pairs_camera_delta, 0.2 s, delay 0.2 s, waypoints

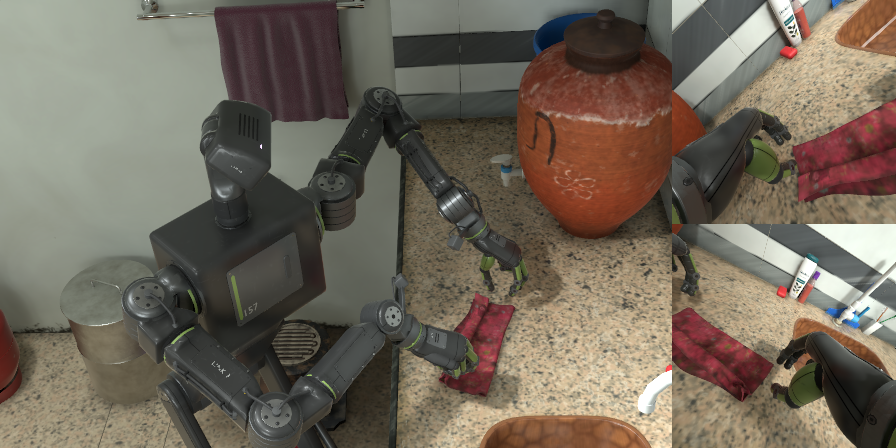R 235 281 1929, 24 62 75, 96 -2 -28, 30, tips 15 25 124, 24 70 125, 7 70 125, -10 40 66, -21 39 59. L 365 139 2124, 8 83 56, -95 -10 28, 31, tips 15 -24 124, 24 -70 126, 6 -70 125, -10 -40 66, -22 -39 59. Camera 2413, -10 -77 -63

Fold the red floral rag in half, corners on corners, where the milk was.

R: position x=+1 y=+2 z=-11 rotation rx=+1.8 ry=-0.7 rz=-1.6 grip=+1 thumb thumb_x=+0 thumb_y=+0 thumb_z=+0 index index_x=+0 index_y=+1 index_z=+0 middle middle_x=-1 middle_y=+1 middle_z=+0 ring ring_x=+0 ring_y=+0 ring_z=+0 little little_x=+0 little_y=+0 little_z=+0 | L: position x=+7 y=+2 z=-4 rotation rx=+0.0 ry=+0.1 rz=-0.1 grip=+1 thumb thumb_x=+0 thumb_y=+0 thumb_z=+0 index index_x=+0 index_y=+0 index_z=+0 middle middle_x=+0 middle_y=+0 middle_z=+0 ring ring_x=+0 ring_y=-1 ring_z=+0 little little_x=+0 little_y=+0 little_z=+0
